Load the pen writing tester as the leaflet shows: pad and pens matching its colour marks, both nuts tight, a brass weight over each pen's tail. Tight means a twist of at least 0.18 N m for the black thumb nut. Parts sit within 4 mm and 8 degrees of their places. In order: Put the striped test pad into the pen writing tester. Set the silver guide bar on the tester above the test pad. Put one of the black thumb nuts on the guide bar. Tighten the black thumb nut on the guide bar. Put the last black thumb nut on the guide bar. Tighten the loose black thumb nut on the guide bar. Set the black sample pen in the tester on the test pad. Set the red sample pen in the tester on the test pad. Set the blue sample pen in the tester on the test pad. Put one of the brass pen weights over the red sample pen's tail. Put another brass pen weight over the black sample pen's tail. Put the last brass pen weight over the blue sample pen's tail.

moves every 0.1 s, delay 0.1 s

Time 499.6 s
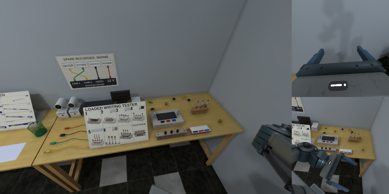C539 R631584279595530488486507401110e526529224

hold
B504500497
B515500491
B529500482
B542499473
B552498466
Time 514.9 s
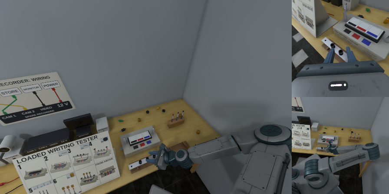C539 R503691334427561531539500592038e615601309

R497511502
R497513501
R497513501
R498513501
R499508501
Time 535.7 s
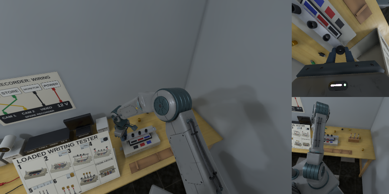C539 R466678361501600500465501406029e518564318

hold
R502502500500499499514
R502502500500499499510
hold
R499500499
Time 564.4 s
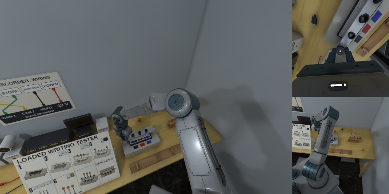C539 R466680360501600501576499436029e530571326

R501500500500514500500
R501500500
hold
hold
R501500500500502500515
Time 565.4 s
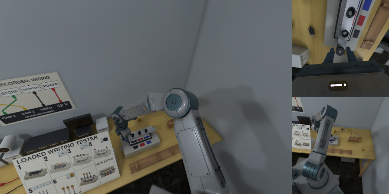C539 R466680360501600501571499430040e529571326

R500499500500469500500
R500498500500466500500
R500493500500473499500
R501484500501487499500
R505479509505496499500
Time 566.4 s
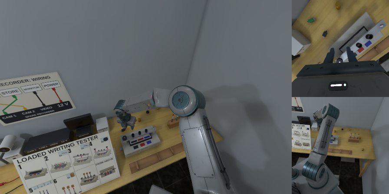C539 R476669381508597522596499471040e534568325

R526498553509498497500
R525499553508498498500
R526500553508498498500
R526502553509498498500
R525505553511498498500
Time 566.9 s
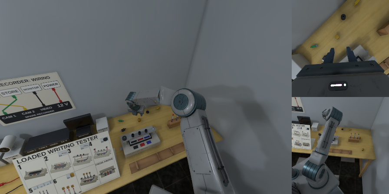C539 R492669412512591539597498475040e537576330

R525508553512498497500
R524515551514497497500
R522523548516497497500
R518531540517497497500
R511538528517496497500
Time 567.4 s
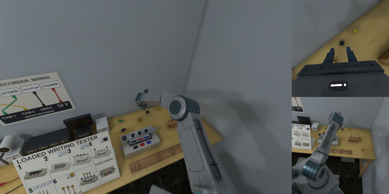C539 R504681437515577563598498480040e535589336

R506539517514496498500
R502533510508498499500
R500521505
R499509501
R499501500501499500500
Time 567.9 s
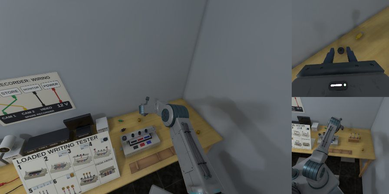C539 R505693442514569571598498482040e530599338

hold
R500500500500500500500
R502504502500501500511
R503513506
R503519508
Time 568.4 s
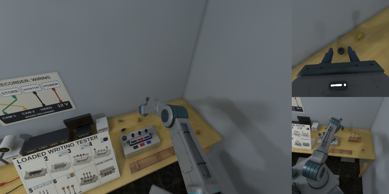C539 R506697443514569571598498482051e530603338

R501517507
R501515504
R501515503
R501512502
hold
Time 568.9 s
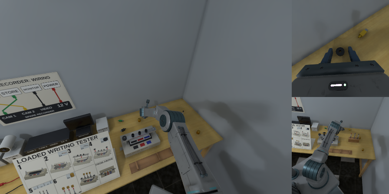C539 R506704445514569571598498482051e529612339

R500500500
hold
hold
R500500500500500500460
R500500500500500500460
R500500500500500500467
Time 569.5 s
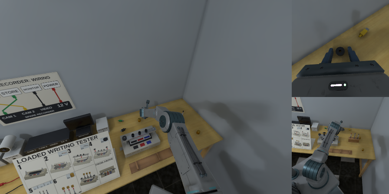C539 R506704445514569571598498482029e529612339

hold
R500492500
R500479500500499500500
R500464498500498500500
R500453494500497501500
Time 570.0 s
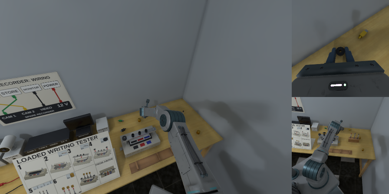C539 R506698445513569571599498483029e531605339

R501448489500496500500
R503448482500495500500
R503453473500494500500
R505460464499495500500
R506469456499495500500
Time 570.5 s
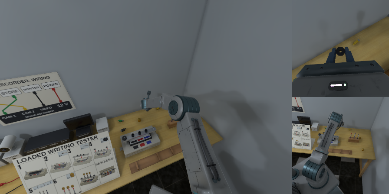C539 R507672435507569572600499492029e538576330

R508479450500495500500
R509489446500495500500
R509496445499496500500
R509500445499497500500
R509503445499498500500
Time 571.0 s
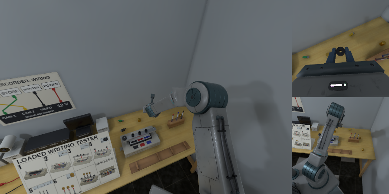C539 R512663405500569573600499501029e547556317

R509506446500497500500
R509509448500496500500
R507513459500496500500
R503519477499496500500
R501518491
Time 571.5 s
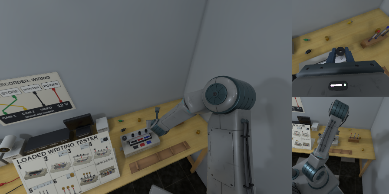C539 R515669382495569572600499508029e555553314

R500509498500499500500
hold
hold
R499500500
R500501500
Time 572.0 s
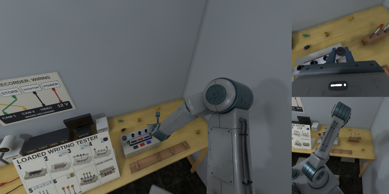C539 R515672381495569572600499508029e556555316

R500504500
R500506500
R499506500
R499507500
R500509500
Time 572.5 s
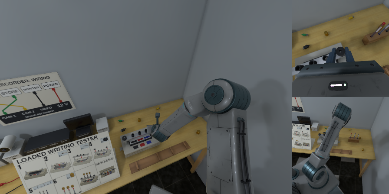C539 R515675381495569572600499508029e556558318

R500508500
R500504500
hold
hold
R501499500500500500515
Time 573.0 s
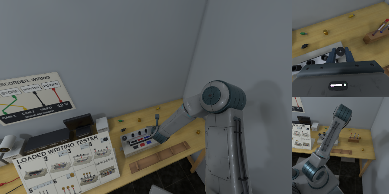C539 R515677381495569572600499508029e556560320

hold
R500500500
hold
R500500500498499500500
R500499500495497499500
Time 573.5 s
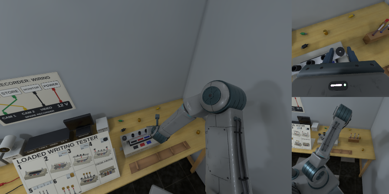C539 R515677381495569572600499509044e556559319

R499499500492495498500
R499500499488492498500
R498499498486490498500
R499499498485490497500
R499500498486491496500
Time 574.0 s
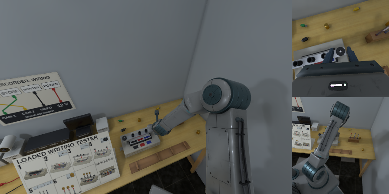C539 R514677381489584553597498524044e549552314

R498501499489493497500
R498500499491494498500
R500499500492494498500
R500500500490493496500
R502502498487492494500
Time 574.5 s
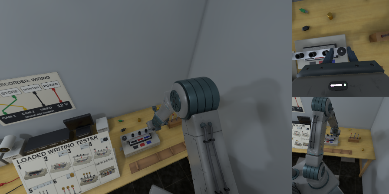C539 R514676381486592537594500535044e521551308

R503502498486491493500
R504502499486491492500
R504503499486490492500
R502503499487490492500
R502502499490493493500
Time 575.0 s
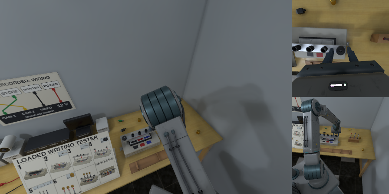C539 R515677380495599510586499552044e507561310

R502501499493495495500
R501501499497482497500
R501501500499463499500
R501500500500452500500
R500499500500449501500
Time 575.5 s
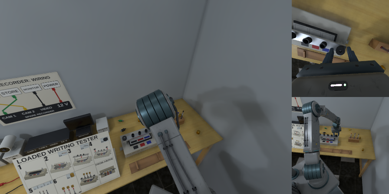C539 R515678380501600501549499587044e509562312

R499499500500449501500
R500499500500449500500
R500499500500449500500
R500500500500449500500
R500500500500450500500
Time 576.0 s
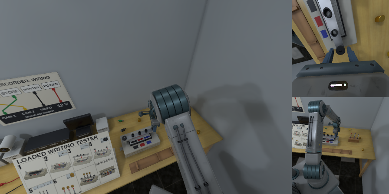C539 R515678380501600501456500590044e519559315

R500499500500450500500
R500499500500449500500
R501500500500449500500
R501500500500450500500
R500499500499450500500
